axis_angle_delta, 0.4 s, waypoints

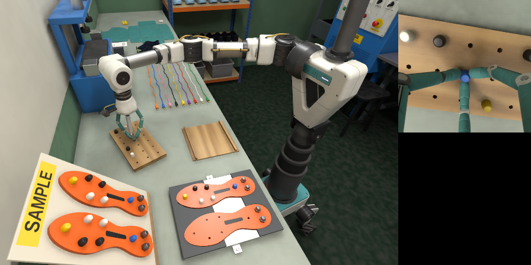R 711 -280 872, 0 0 -100, -18 -98 0, 11, tips 0 -12 199, 12 7 199, -9 5 199. Base. Camera 777 452 1529, -34 -66 -67, -90 44 2

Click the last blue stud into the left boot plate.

position: -0.4 1.0 2.9; gripper: 0.0; thumb: 0.0 0.7 -0.2; index: -1.0 -0.6 -0.3; middle: 1.1 -0.5 -0.4
base: 0.0 0.0 0.0
